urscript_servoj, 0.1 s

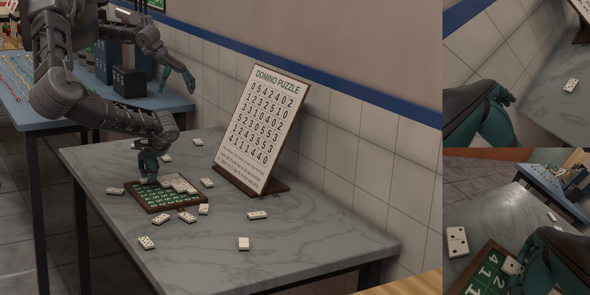R joints 19 59 -62 108 85 -61 -90, 282 -210 14, 3 -2 -100, -52 85 -4, 12, tips 18 28 107, 18 64 108, 6 45 63, -10 43 56. L joints -58 42 24 144 26 -53 26, 295 352 155, 0 0 -100, -100 0 0, 96, tips 15 12 123, 21 -106 124, 4 -106 125, -13 -107 122. Torso joints 425. Camera 586 -1941 755, -5 94 -34, 100 6 2
servoj([0.3403, 1.0292, -1.0788, 1.8892, 1.4826, -1.0705, -1.5636]) # right
rq_move(224) # right
set_thumb([0.018, 0.028, 0.107]) # right
set_index([0.018, 0.064, 0.108]) # right
set_middle([0.006, 0.045, 0.063]) # right
set_ring([-0.010, 0.043, 0.056]) # right
servoj([-1.0082, 0.7248, 0.4179, 2.5105, 0.4591, -0.9262, 0.4613]) # left
rq_move(0) # left
set_thumb([0.015, 0.012, 0.123]) # left
set_index([0.021, -0.106, 0.124]) # left
set_middle([0.004, -0.106, 0.125]) # left
set_ring([-0.013, -0.107, 0.122]) # left
set_torso([0.425])

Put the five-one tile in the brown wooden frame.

servoj([0.3449, 1.0367, -1.0744, 1.9039, 1.4864, -1.0776, -1.5537]) # right
rq_move(205) # right
set_thumb([0.017, 0.022, 0.107]) # right
set_index([0.017, 0.069, 0.108]) # right
servoj([-1.0081, 0.7245, 0.4171, 2.5107, 0.4582, -0.9262, 0.4617]) # left
